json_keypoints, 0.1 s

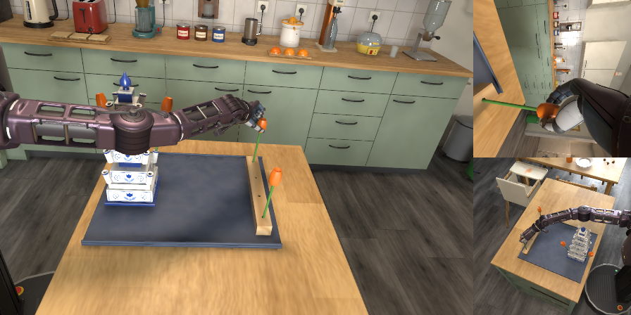R 774 -83 1043, 74 -7 -67, 28 94 21, 26, tips 13 20 104, 20 58 105, 5 59 105, -8 34 54, -18 33 48. Base. Camera 294 -925 1534, 37 76 -54, 92 -38 9
{"arm": {"points": [685.1, -74.4, 1123.7, 767.1, -104.2, 1038.1, 779.9, -61.3, 1047.8], "thumb": [12.7, 20.0, 104.3], "index": [20.0, 58.1, 105.3], "middle": [5.5, 58.7, 105.0], "ring": [-7.9, 34.0, 53.7], "little": [-18.0, 33.1, 48.5]}, "base": [0.0, 0.0, 0.000]}

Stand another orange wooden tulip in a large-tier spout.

{"arm": {"points": [685.5, -75.5, 1134.8, 769.6, -98.3, 1050.8, 778.3, -69.4, 1057.3], "thumb": [14.5, 35.8, 100.7], "index": [19.0, 50.1, 103.2], "middle": [4.5, 50.7, 102.0], "ring": [-7.9, 34.0, 51.8], "little": [-17.0, 33.1, 46.5]}, "base": [0.1, 0.0, 0.000]}
